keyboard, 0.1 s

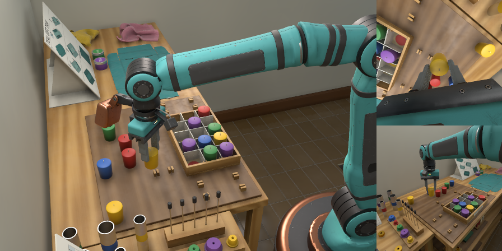R -111 689 802, 0 100 0, -46 0 -89, 42. Camera 827, -1 60 80, 100 1 0

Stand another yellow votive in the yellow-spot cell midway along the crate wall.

> d11 w21 x3
